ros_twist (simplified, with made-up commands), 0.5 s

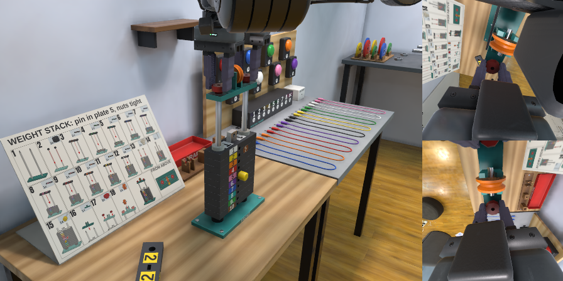R 205 -56 368, 0 0 -100, 99 15 0, 30. L 204 60 368, 0 0 -100, -99 -15 0, 30. Base. Camera -255 704 577, 55 -74 -40, -80 -60 0

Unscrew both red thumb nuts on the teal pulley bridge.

right_twist: {linear: {x: -0.001, y: 0.000, z: 0.000}, angular: {x: 0.00, y: 0.00, z: 1.91}}
right_gripper: {position: 0.000}
left_twist: {linear: {x: 0.001, y: -0.001, z: 0.000}, angular: {x: 0.00, y: 0.00, z: 1.92}}
left_gripper: {position: 0.000}
cmd_vel: {linear: {x: 0.000, y: 0.000}, angular: {z: 0.000}}
